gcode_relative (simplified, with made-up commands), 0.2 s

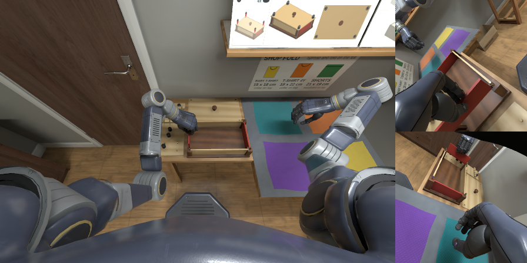R 469 -472 173, 0 -1 -100, 27 96 0, 15, tips 15 32 124, 21 62 125, 3 62 125, -13 62 122, -27 64 109. L 439 41 126, 9 -6 -99, 23 97 -4, 0, tips 14 -39 124, 20 -55 126, 4 -53 125, -13 -49 121, -28 -50 110. Base. Head 0 60. Camera 100 -2 725, 50 0 -87, 0 -100 0

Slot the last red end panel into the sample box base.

T2 G91 G1 X0.2 Y0.5 Z-1.9
